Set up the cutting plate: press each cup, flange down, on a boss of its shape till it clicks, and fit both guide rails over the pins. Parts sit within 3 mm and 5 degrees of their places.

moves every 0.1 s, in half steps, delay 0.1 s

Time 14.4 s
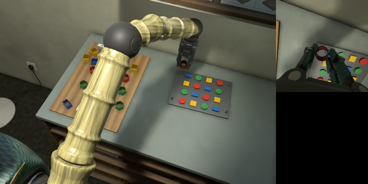C555 R569744469499600500595501469038e493633392

R599498463499498498500
R599502463
R599506463
R591508466502498499500
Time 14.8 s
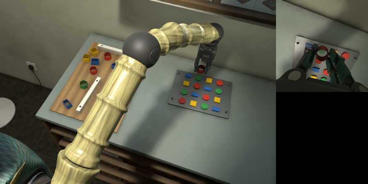C555 R590745461500600500595500470038e507639388

R579512470e552536488
R568512475
R557512480
R545512484
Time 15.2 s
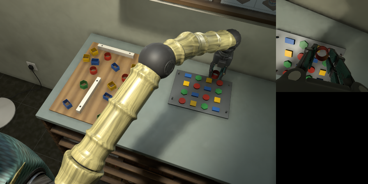C555 R606748455500600500596500470038e518647385

R534510486500498500500
R520506491
hold
R500498500501500497500
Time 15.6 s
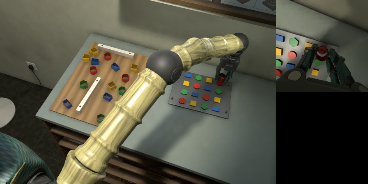C555 R611750453499600500596501471038e522651384

hold
hold
R497510495
R496520491500500500490
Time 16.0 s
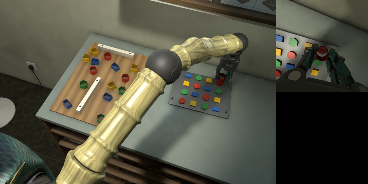C555 R611750453500600500596500471038e521650384

R497524492500500500490
R499522498500500500490
R498518501
R498512501
